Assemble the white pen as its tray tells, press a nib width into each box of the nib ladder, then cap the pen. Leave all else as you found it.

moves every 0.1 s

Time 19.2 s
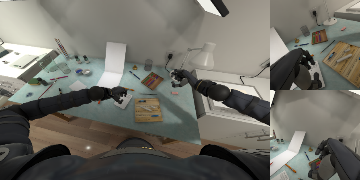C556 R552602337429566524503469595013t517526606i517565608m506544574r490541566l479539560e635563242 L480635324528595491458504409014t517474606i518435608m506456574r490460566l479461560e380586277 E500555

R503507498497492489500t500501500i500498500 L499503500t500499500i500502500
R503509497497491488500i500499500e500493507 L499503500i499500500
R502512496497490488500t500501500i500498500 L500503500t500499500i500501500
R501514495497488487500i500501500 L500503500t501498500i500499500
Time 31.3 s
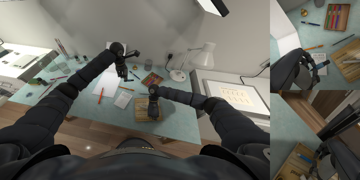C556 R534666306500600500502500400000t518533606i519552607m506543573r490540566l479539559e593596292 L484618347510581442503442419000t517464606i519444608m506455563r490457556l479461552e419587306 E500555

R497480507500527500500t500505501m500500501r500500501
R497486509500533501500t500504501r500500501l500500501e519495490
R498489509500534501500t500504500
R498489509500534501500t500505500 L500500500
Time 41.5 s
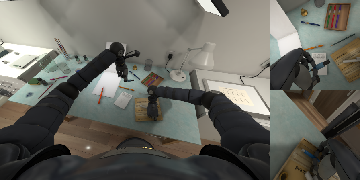C556 R534673308500600500505500400000t518537605i518558607m507544567r490540560l479540554e589592297 L484618347509581443503442418000t517464606i519444608m506455563r490457556l479461552e419587306 E500555

Rt500505498m500500497r500501497l500501498
hold
Ri501495498m500501497l500501499
Rr500501498l500501499
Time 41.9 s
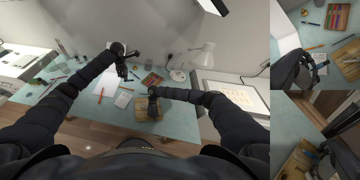C556 R534673308500600500505500400000t518537605i518558607m507545563r490541558l478541552e589592297 L484618347509581443503442418000t517464606i519444608m506455563r490457556l479461552e419587306 E500555

hold
hold
Rr499502499l500501499
R500500500
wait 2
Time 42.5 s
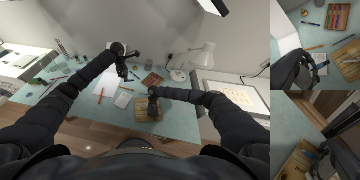C556 R534673308500600500505500400000t518537605i519558607m507545563r490543556l478542551e589592297 L484618347509581443503442419000t517464606i519444608m506455563r490457556l479461552e419587306 E500555

hold
R500499500
hold
hold
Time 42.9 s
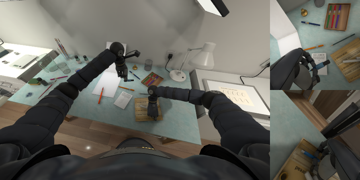C556 R534673308500600500505500400000t517537605i519558607m507545563r490543556l478542551e589592297 L484618347509581443503442419000t517464606i519444608m506455563r490457556l479461552e419587306 E500555

hold
hold
R500499500
hold
R500499500
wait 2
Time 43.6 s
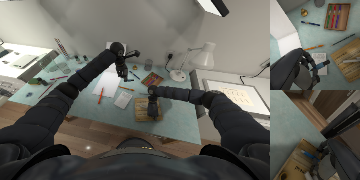C556 R534673308500600500505500400000t517537605i519558607m507545563r490543556l478542551e589592297 L484618347509581443503442419000t517464606i519444608m506455563r490457556l479461552e419587306 E500555

R499496500
R499490500
R499479500500502500500
R499471501500505500500
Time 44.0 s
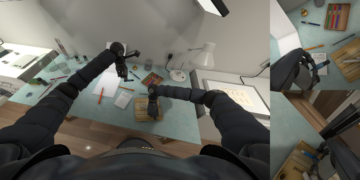C556 R534668308500600500504500400000t517537605i519558607m507545563r490543556l478542551e591590298 L484618347509581443503442419000t517464606i519444608m506455563r490457556l479461552e419587306 E500555

R498471506499515501500e514487500
R497476510499527501500e517490495
R496481513499533501500e519494491
R496484512499534502500e519496488
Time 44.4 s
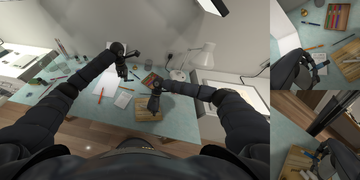C556 R532657312499600500470500404000t517537605i519558607m507545563r490543556l478542551e598586296 L484618347509581443503442419000t517464606i519444608m506455563r490457556l479461552e419587306 E500555

R496485512499533502500e520496487
R496485513499533502500e519496487
R495486512499534502500e519496486
R495486512500534502500
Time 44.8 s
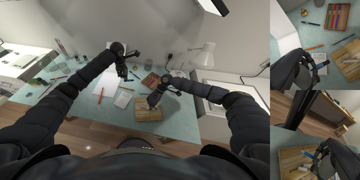C556 R530651317497600499428497431000t517537605i519558607m507545563r490543556l478542551e606584290 L484618347509581443503442419000t517464606i519444608m506455563r490457556l479461552e419587306 E500555

R496485512500533502500
R496485513499533502500
R496485513499534502500
R495485512500534502500
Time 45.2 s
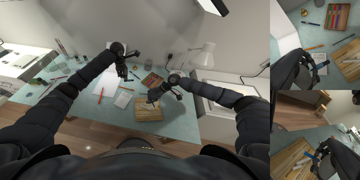C556 R528645323494600500404494474000t517537605i519558607m507545563r490543556l478542551e613582284 L484618347509581443503442419000t517464606i519444608m506455563r490457556l479461552e419587306 E500555

R495484512502534503500e516489486
R496484513504533504500
R496483513506533505500
R495482513507533506500
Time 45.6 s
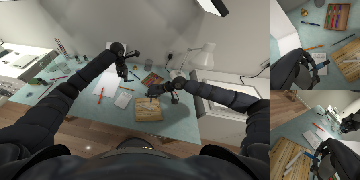C556 R526638329491599510403489523000t517537605i519558607m507545563r490543556l478542551e619578278 L484618347509581443503442419000t517464606i519444608m506455563r490457556l479461552e419587306 E500555

R493481513509531508500e504516482
R493482514511530509500e497532478
R494482514513530509500e490540477
R494481515515530509500
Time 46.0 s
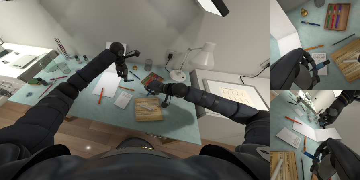C556 R523629336488595529424472559000t517537605i519558607m507545563r490543556l478542551e618589269 L483618347509581443503442419000t517464606i519444608m506455563r490457556l479461552e419587306 E500555

R494481516516530509500
R493482516516530508500
R493482516517530508500
R493482516517530508500e447548487
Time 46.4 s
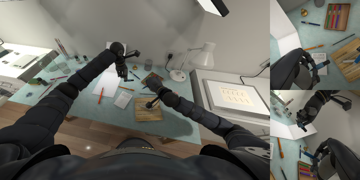C556 R521620343494583555459448575000t517537605i519558607m507545563r489543556l478542551e604610262 L483618347509581443503442419000t517464606i519444608m506455563r490457556l479461552e419587306 E500555

R492483516517530508500e440542491
R489484514516528507500e437535495
R482491509510519505500
R476498504505510502500
